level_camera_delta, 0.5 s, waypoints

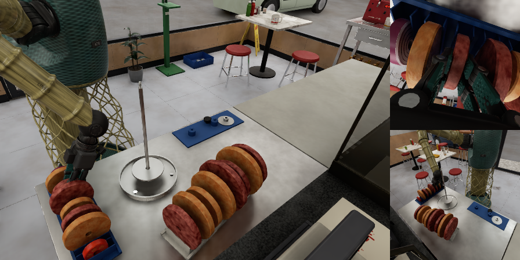R -375 664 553, -39 88 -28, 60 1 -80, 20. Camera 744, 3 60 80, 100 -5 0

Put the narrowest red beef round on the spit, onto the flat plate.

R501470500499500500493
